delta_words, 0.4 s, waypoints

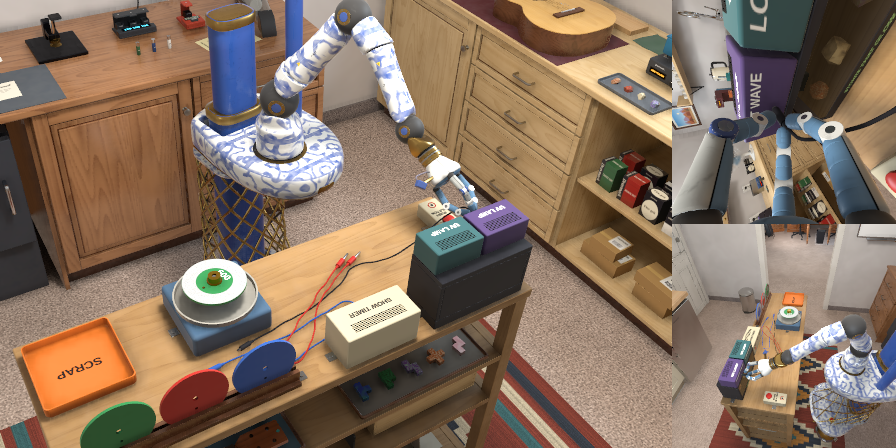R 392 1200 1504, 61 50 -61, -2 78 63, 11, tips 0 -19 147, 10 5 147, -9 5 146. Base. Camera 1385, 3 64 76, 100 -5 0

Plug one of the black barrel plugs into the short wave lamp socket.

R right 0 close 4t500500500i483492490m518492491 B500500500
